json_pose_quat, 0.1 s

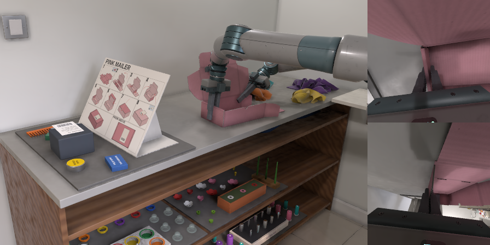R 738 -193 890, 23 81 -55, -96 29 4, 2. L 731 43 866, 4 9 -99, -29 -95 -10, 14. Base. Camera -78 1256 1381, 58 -73 -35, -78 -63 2
{"right": {"position": [0.738, -0.193, 0.890], "rotation": [0.372, -0.517, 0.712, 0.295], "gripper": 0.002}, "left": {"position": [0.731, 0.043, 0.866], "rotation": [0.050, -0.988, 0.149, -0.011], "gripper": 0.014}, "base": [0.000, 0.000, 0.000]}

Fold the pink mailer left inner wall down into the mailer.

{"right": {"position": [0.737, -0.193, 0.882], "rotation": [0.371, -0.518, 0.711, 0.298], "gripper": 0.000}, "left": {"position": [0.730, 0.044, 0.860], "rotation": [0.072, -0.986, 0.149, -0.010], "gripper": 0.027}}
